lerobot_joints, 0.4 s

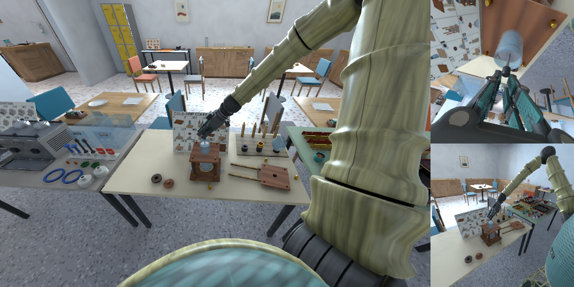R joints 151 30 1 117 31 -23 76, 708 -257 308, 34 54 -77, -85 52 0, 15. Torso joints 634. Base. Head -27 41. Camera 126 -39 771, 67 -34 -65, -45 -89 0
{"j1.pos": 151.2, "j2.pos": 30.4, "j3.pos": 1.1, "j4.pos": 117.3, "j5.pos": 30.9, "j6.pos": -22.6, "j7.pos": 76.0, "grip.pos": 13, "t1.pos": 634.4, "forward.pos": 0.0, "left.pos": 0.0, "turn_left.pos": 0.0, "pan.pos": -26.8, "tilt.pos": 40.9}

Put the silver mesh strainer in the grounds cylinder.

{"j1.pos": 150.1, "j2.pos": 31.0, "j3.pos": 1.6, "j4.pos": 117.3, "j5.pos": 30.9, "j6.pos": -21.7, "j7.pos": 75.3, "grip.pos": 0, "t1.pos": 634.4, "forward.pos": 0.0, "left.pos": 0.0, "turn_left.pos": 0.0, "pan.pos": -26.8, "tilt.pos": 40.9}
